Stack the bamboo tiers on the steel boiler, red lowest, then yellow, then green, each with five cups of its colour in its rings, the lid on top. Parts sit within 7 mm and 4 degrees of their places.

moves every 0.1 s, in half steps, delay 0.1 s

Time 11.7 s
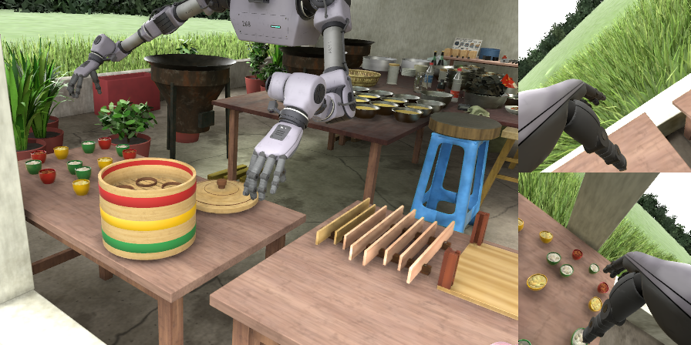C521 R324606745500600500439500421096t515488623i526605624m505606625r484606622l460602603e408528752 L511596487500600500561500579096t515512623i526395624m505394625r484394622l460398603e560569577

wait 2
Lr501511501l500502501
Lr504542494l505524507
Lr505562467l511553495
Lr503548448l512559467
Lr501520459l507536454
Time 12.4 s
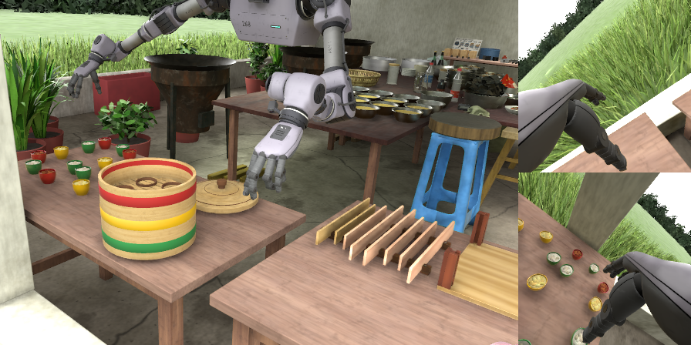C521 R324606745500600500439500421096t515488623i526605624m505606625r484606622l460602603e408528752 L511596487500600500561500579096t515512623i526395624m505394625r489458589l472454596e560569577

Lr500503481l501509467
Lr500501493l499498486
Lr500500495l500499494
hold
Rr501490501l500498501
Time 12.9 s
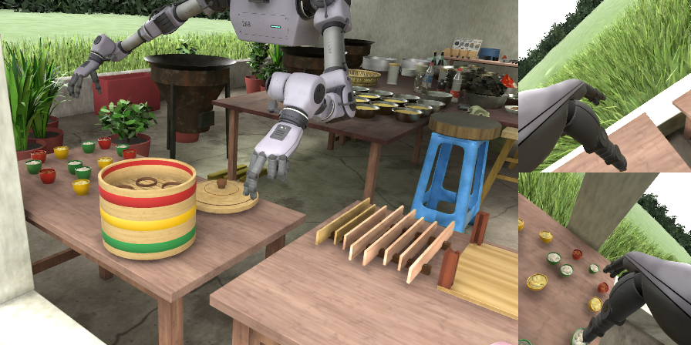C521 R324606745500600500439500421096t515488623i526605624m505606625r484606622l460602603e408528752 L511596487500600500561500579096t515512623i526395624m505394625r489460567l473462560e560569577

Rr504458494l505476507
Rr505437467l511447495
Rr503451447l512441467
Rr501480455l507464454
Rl501491467
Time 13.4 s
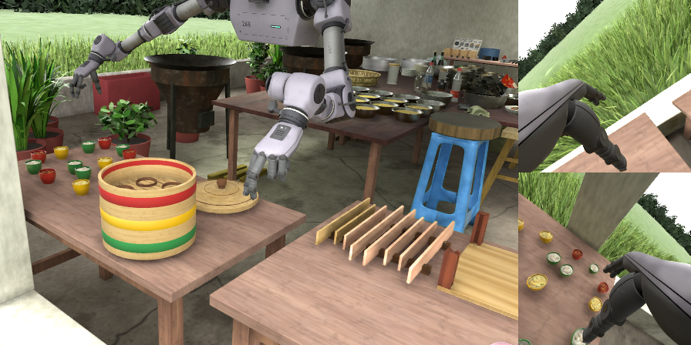C521 R324606745500600500439500421096t515488623i526605624m505606625r489540579l473539585e408528752 L511596487500600500561500579096t515512623i526395624m505394625r489460566l473463560e560569577

Rr500501493l499502486
Rr500500498l500501494
hold
R495502494500498504500
R491504489499498508500
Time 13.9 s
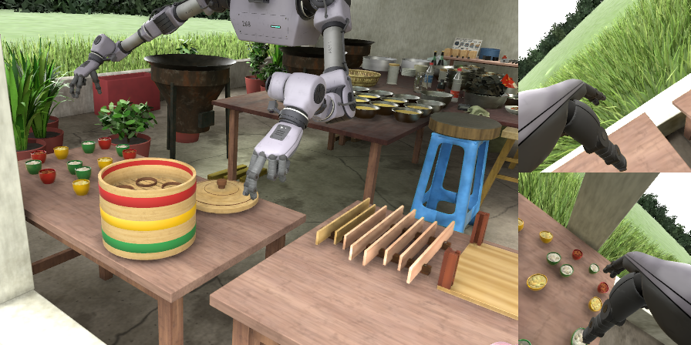C521 R323606745499600500440499420096t515488623i526605624m505606625r489540566l473537560e408528752 L511596487500600500561500579096t515512623i526395624m505394625r489460566l473463560e560569577

R484506479497496514500
R477506472496496520500
R473508464496494526500
R468510459497494530500
R462510453499496534500
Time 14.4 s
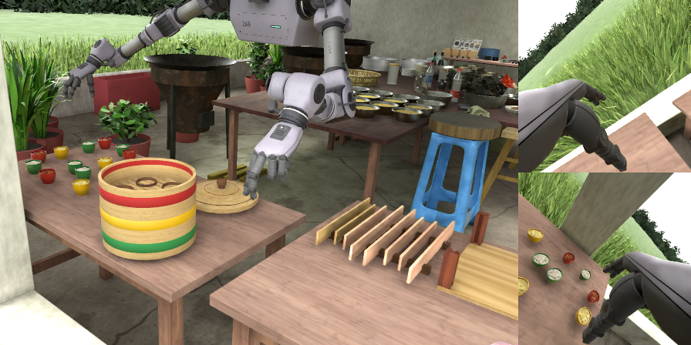C521 R317607738483598497444488418096t515488623i526605624m505606625r489540566l473537560e409530752 L511596487500600500561500579096t515512623i526395624m505394625r489460566l473463560e560569577

R459508449499498536500
R459506446501500536500
R461508441505502538500
R462508437507506535500
R468510435511508531500
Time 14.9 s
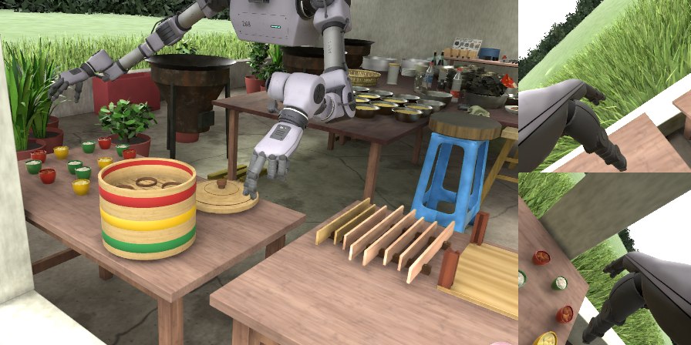C521 R305609722450586500451471418096t515488623i526605624m505606625r489540566l473537560e412541748 L511596487500600500561500579096t515512623i526395624m505394625r489460566l473463560e560569577

R474512432514510525500
R479518426516512517500
R485522421512518505500
R495522418507522493500e501546446 Le500500500
R506522413506520479500
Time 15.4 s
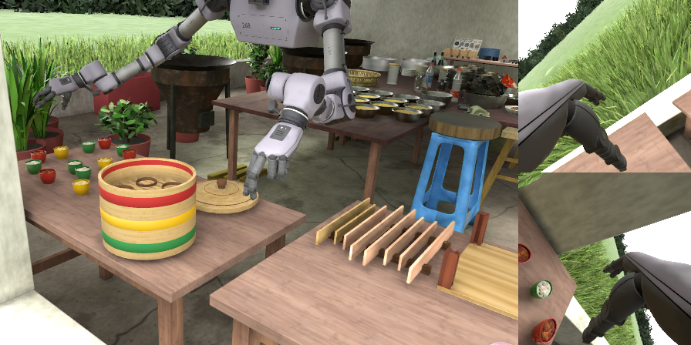C521 R300614704442580517442475422096t515488623i526605624m505606625r489540566l473537560e413554738 L511597488500600500561500579096t515512623i526395624m505394625r489460566l473463560e560571576

R522522394505514469500
R539522380505506465500
R554508371505494461500
R569500357502482458500
R584498362502470454500
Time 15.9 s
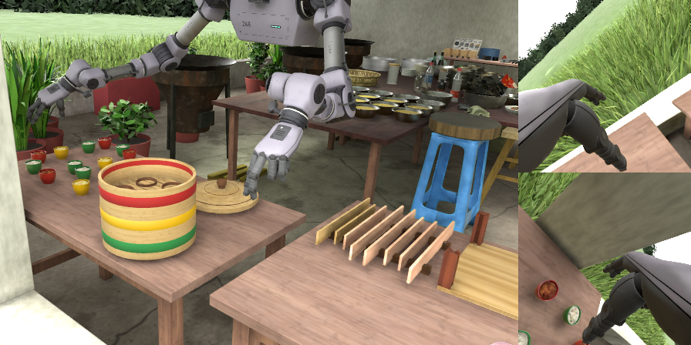C521 R310618675467592522436495423096t515488623i526605624m505606625r489540566l473537560e412561722 L511596487500600500561500579096t515512623i526395624m505394625r489460566l473463560e560569577

R606502368503460449500
R618502381501452450500
R630494380499440450500
R629484378496430460500
R625478372496422474500
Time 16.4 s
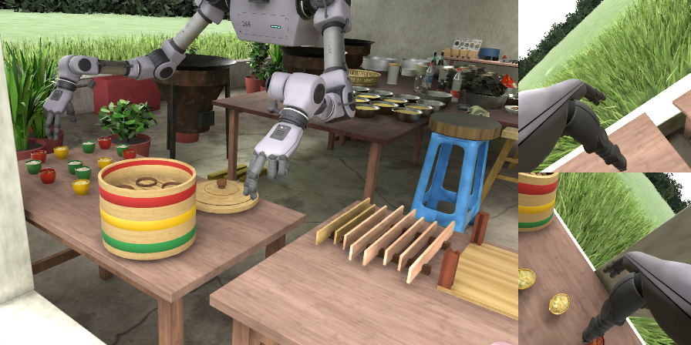C521 R344616637501599516485516402096t515488623i526605624m505606625r489540566l473537560e411566699 L511596487500600500561500579096t515512623i526395624m505394625r489460566l473463560e560569577

R621472370494420482500
R612464379491422489500
R599456397489428493500
R587456414489434495500
R576456427490442497500
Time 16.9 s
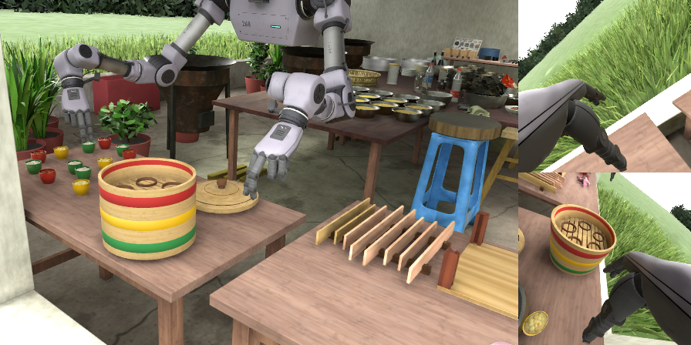C521 R372606607501600509552507415096t515488623i526605624m505606625r489540566l473537560e418567672 L511596487500600500561500579096t515512623i526395624m505394625r489460566l473463560e560569577

R565458438490450497500
R552466453490460497500
R539472466492470499500
R528480477494478499500
R515488487498488500500
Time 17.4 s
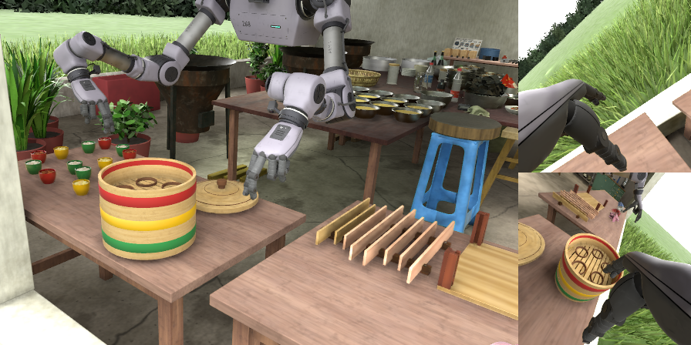C521 R385597594500600500578500438096t515488623i526605624m505606625r489540566l473537560e422564659 L511596487500600500561500579096t515512623i526395624m505394625r489460566l473463560e560569577

R506496495500496500500
hold
hold
hold
R500500500t500502501i500498501m500498500 L500498500t500498501i500502501m500502500
R500498500t500505501i499495501m500494500 L500496500t500495501i499505501m500506500
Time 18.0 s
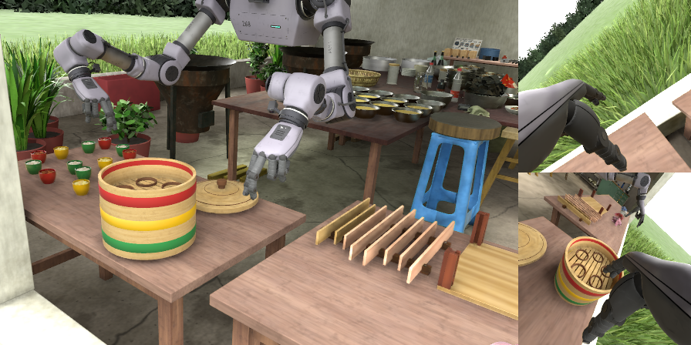C521 R386596594500600500579500439096t515488623i526605625m505606625r489540566l473537560e422564658 L511596487500600500561500579096t515512623i526395625m505394625r489460566l473463560e560569577

Rt500508501i499492501m500491500 Lt500492501i499508501m500509500
Rt500510501i499491500m500490500 Lt500490501i499509500m500510500
Rt500510500i499491500m500490500 Lt500490500i499509500m500510500
Rt500510500i499490500m500490500 Lt500490500i499510500m500510500
Rt500510500i499490500m500490500 Lt500490500i499510500m500510500
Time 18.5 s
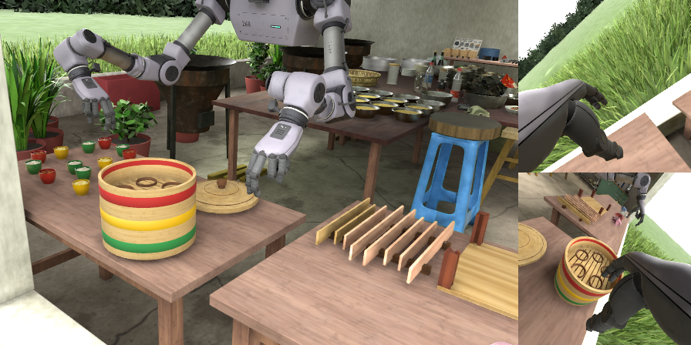C521 R386596594500600500579500439075t515502625i525592626m505592625r489540566l473537560e422564658 L511596487500600500561500579075t515498625i525408626m505408625r489460566l473463560e560569577

Rt500511500i499490500m500489500 Lt500489500i499510500m500511500
Rt500511500i499490500m500489500 Lt500489500i499510500m500511500
Rt500510500i499489500m500489500 Lt500490500i499511500m500511500
Rt500510500i500495500m500495500 Lt500490500i500505500m500505500 B498502492
Rt500503500i500495500m500495500 Lt500497500i500505500m500505500 B494506478
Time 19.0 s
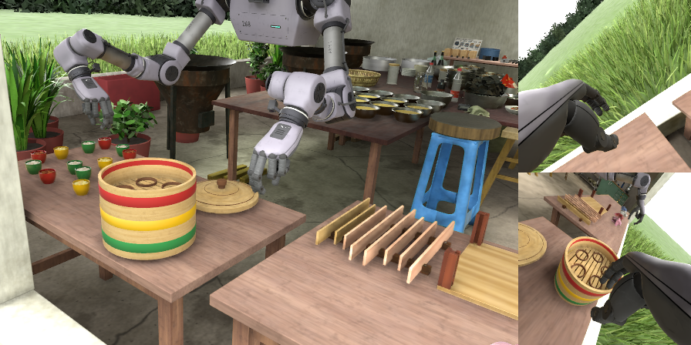C521 R386596594500600500579500439042t515518625i523575626m505575625r489540566l473537560e422564658 L511596487500600500561500579042t515482625i523425626m505425625r489460566l473463560e560569577

Rt500503500i500496500m500496500 Lt500497500i500504500m500504500 B492509466
Ri500497500m500499500 Li500503500m500501500 B492509467
Rt500509498i500495499m500496499r500500498l500500498 Lt500491498i500505499m500504499r500500498l500500498 B495505482
Rt500502500i500499500m500499500r500500499l500501500 Lt500498500i500501500m500501500r500500499l500499500
Rr500500501 Ll500500501
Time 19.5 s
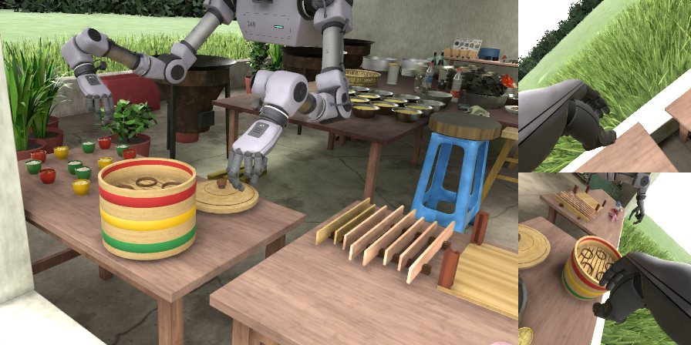C521 R385596606500600500574500432028t515526624i522569625m505570625r489540565l473538559e426564667 L500596489500600500568500574028t515474624i522431625m505430625r489460565l473462559e556569574

Rr500500501l500500501 Lr500500501l500500501
hold
hold
R504500496 L484500520500516500500
R509500491 L465500537500532500500
R513500489 L458500546500538500500
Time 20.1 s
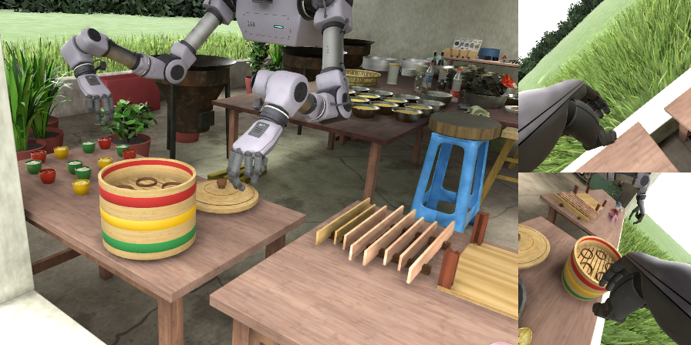C521 R385596605500600500574500433031t515524625i523570626m505570625r489540566l473538560e427564666 L498596492500600500573500568031t515476625i523430626m505430625r489460566l473462560e555570575

R513500489 L458500546500538500500
R517500486 L458500548500540500500
R517500484 L458500548502540500500
R518500482 L458500548502540500500
R520500480 L458500546500538502500
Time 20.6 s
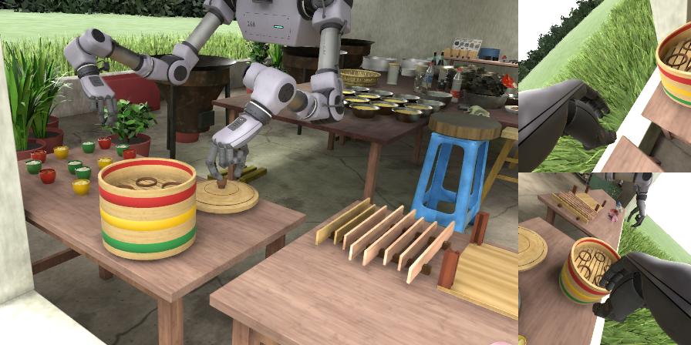C521 R389596602500600500574500433031t515524625i523570626m505570625r489540566l473538560e429564664 L488596503500600500591500541031t515476625i523430626m505430625r489460566l473462560e551571577

R522502480 L456502548500540502500
R522502482 L458502548502538500500
R520500480 L458500548502538500500
R520500480 L458498546500540500500
R520500482 L458500546500538500500
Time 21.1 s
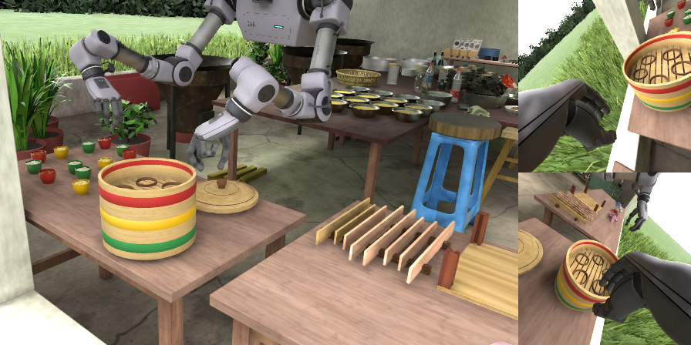C521 R395596596500600500574500433031t515524625i523570626m505570625r489540566l473538560e435565659 L475596517500600500600500503031t515476625i523430626m505430625r489460566l473462560e540572580

R519500484 L458500546500538500500
R517500484 L458502548502538500500
R517500484 L458500548502540500500
R515500487 L458500548500540500500
R513500487 L458500548500538500500
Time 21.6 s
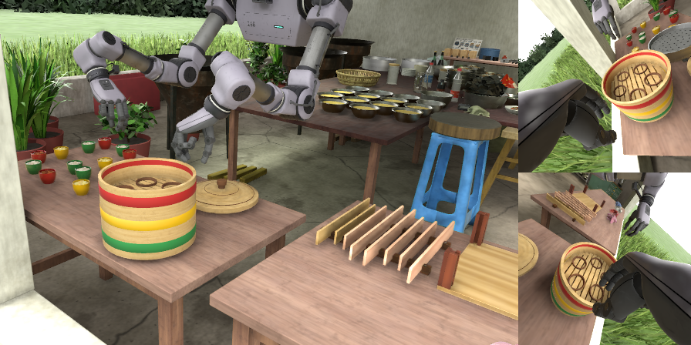C521 R399596592500600500574500433031t515524625i523570626m505570625r489540566l473538560e438565656 L464596530500600500594500467031t515476625i523430626m505430625r489460566l473462560e527570584

R511500489 L458500548500538500500
R509500489 L458500546500538500500
R509500491 L460500544502536500500
R509500491 L464500541502534498500
R506500495 L478500524500520498500
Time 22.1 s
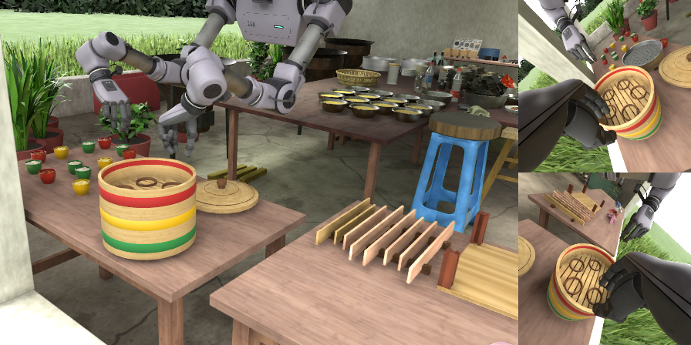C521 R402596589500600500574500433031t515524625i523570626m505570625r489540566l473538560e441565654 L453596542500600500578500437031t515476625i523430626m505430625r489460566l473462560e514565588

L493500509500508500500
L502500500
hold
hold
R500508500e500510500 L500510500e500510500
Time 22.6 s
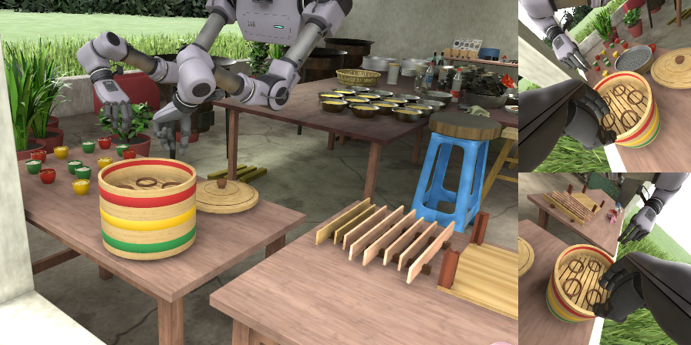C521 R403596589500600500574500433031t515524625i523570626m505570625r489540566l473538560e441565654 L452596544500600500574500432031t515476625i523430626m505430625r489460566l473462560e513565588

R500524500e500524500 L500524500e500524500
R500542502e500538502 L500540500e500538500
R500552502e500544502 L500550500e502544502
R500552500e500544502 L500552500e502544502
R500546500e500542500 L500548500e502544502
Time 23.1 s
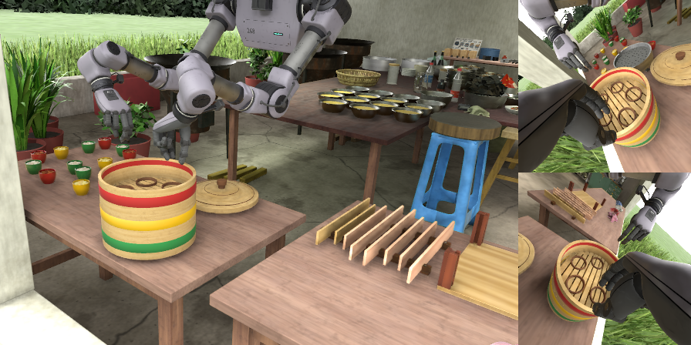C521 R403606589500600500574500433031t515524625i523570626m505570625r489540566l473538560e441574654 L452606544500600500574500432031t515476625i523430626m505430625r489460566l473462560e513574588

R500540500e500542500 L500542500e500542500
R500538500e500542500 L500538500e500542500
R500538500e500542500 L500538500e500542500
R500532500e498540498 L500532500e498542498
R500518498e498528498 Le498528498
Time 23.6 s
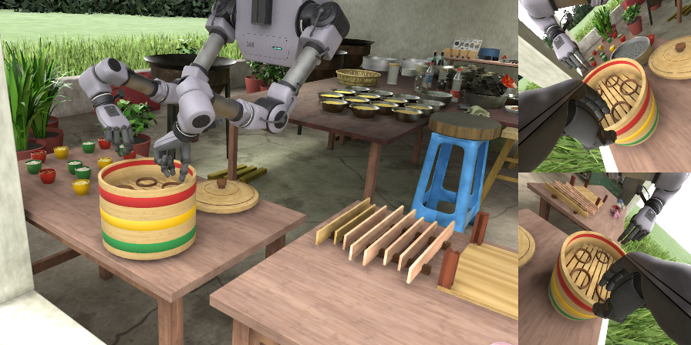C521 R403617589500600500574500433031t515524625i523570626m505570625r489540566l473538560e441585654 L452617544500600500574500432031t515476625i523430626m505430625r489460566l473462560e513585588

hold
hold
L500502500
hold
R500502502t500502500i500498500m500499500 L500504500t500498500i500502500m500501500
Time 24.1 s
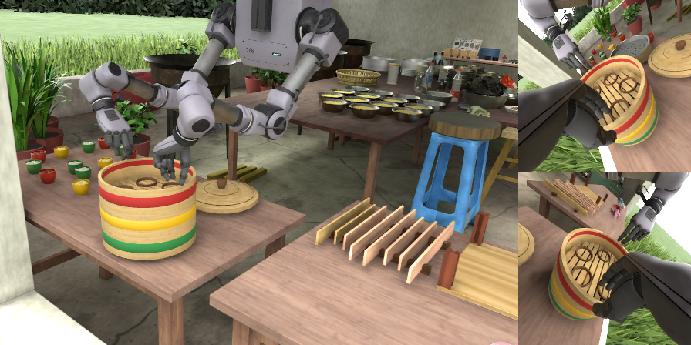C521 R403618589500600500574500433031t515524625i523570626m505570625r489540566l473538560e441587654 L452618544500600500574500432031t515476625i523430626m505430625r489460566l473462560e513586588

R501518506t500505500i499494500m500495500 L500518502t500495500i499506500m500505500
R499538510t500506500 L503538508t500494500i499506500
R501550510t500505500i499494500m500495500 L505552510t500495500i499506500m500505500
R501546506t500505500i499494500m500495500 L502550504t500495500i499506500m500505500
R500536502t500504500i499494500m500495500 L500536500t500496500i499507500m500505500
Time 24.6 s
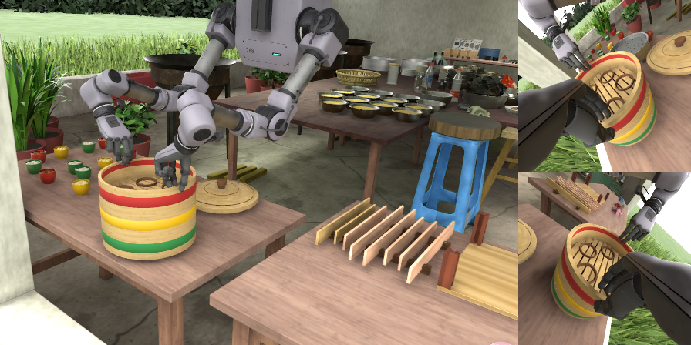C521 R403624590500600500574500433020t515529625i522564626m505565625r489540566l473538560e441588656 L452625546500600500574500432020t515471625i522437626m505435625r489460566l473462560e514588590

R500524500t500505500i499493500m500495500 L500524500t500495500i499507500m500505500
R500512500t500505500i499493500m500495500 L500514500t500495500i500502499m500505500
Rt500505500i500498499m500495500 Lt500495500i500500499m500503500
R500502500t500505500m500495500 Lt500495500m500500499
Rt500503499i500495498m500498499 Lt500495500
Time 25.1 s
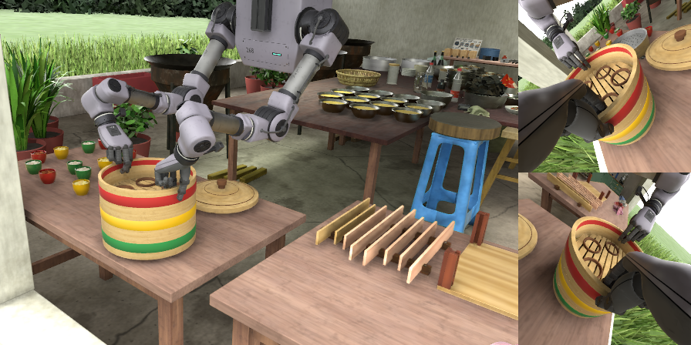C521 R403630591500600500574500433006t515536625i521557627m505557626r489540566l473538560e442589657 L452630546500600500574500432007t515463625i521441626m505441626r489460566l473462560e515589590

Rt501516494i499486496m500493496r500500498l500500498 Lt500497499i500503499m500503499
Rt503527487i498481493m500487492r500500497 Lt501485494i499510497m500510497r500500498l500500498
Rt504533483i498478491m500485491r500500497l500500497 Lt503474488i499516494m500516493r500500497
Rm500485492r500500497 Lt504469484i498519492m500518491r500500497l500500497
Rr500500497l500500498 Lr500500497
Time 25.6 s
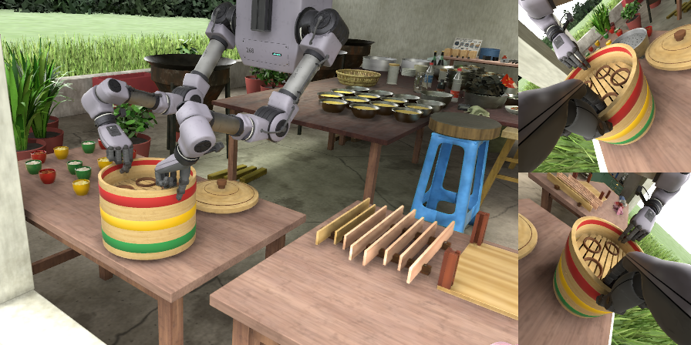C521 R403630591500600500574500433002t515538624i521556626m505556625r489540563l473538557e442589657 L452630546500600500574500432003t515460624i521442625m505441625r489460564l473462558e515589590

Rt505531484r500500497l500500498 Lr500500497l500500498
Rr500500497l500500498 Lt505470484r500500497l500500498
Lm500518491r500500497l500500498
Rr500501497l500501498
R498490500 L500486498r500499497l500499498
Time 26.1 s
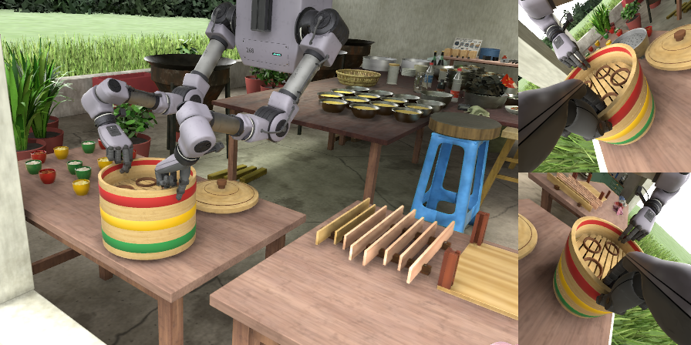C521 R403630591500600500574500433002t515538624i521556626m505556625r489540559l473538554e442589657 L452630546500600500574500432002t515459624i521442625m505441625r489460559l473462555e515589590

R498476498 L500472498498498500500
R498464498r500501499l500501498 L500462498
R498460498 L500460498r500499499l500499498
R498472500 L500470498
R498486500
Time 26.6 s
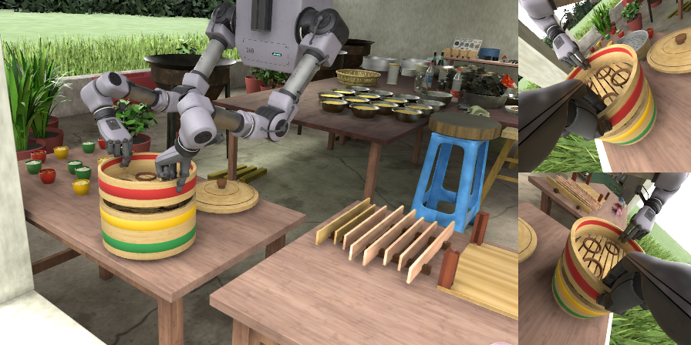C521 R403624590500600500574500433002t515538624i521556626m505556625r488542556l472539551e441588656 L452624546500600499574500433002t514459624i521442625m505441625r488459556l473461552e514589590

hold
hold
hold
B496496496
B489489488
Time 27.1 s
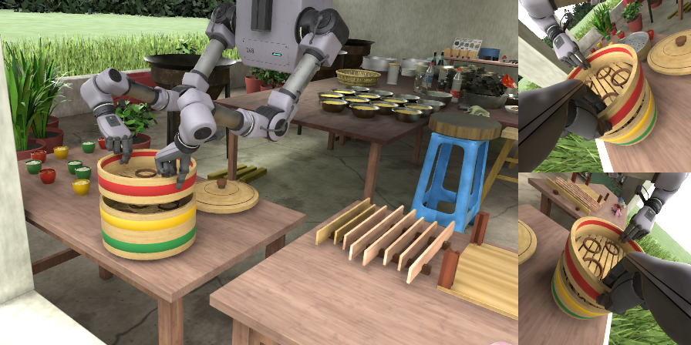C521 R403623590500600500574500433002t515538624i521556626m505556625r488542556l472539551e441588656 L452622545500600499574500433002t514459624i521442625m505441625r488458556l472461551e514588590

B479480477
B470472467
Lt506470485r500499500l500499500 B461464459
B457460455
B452456450
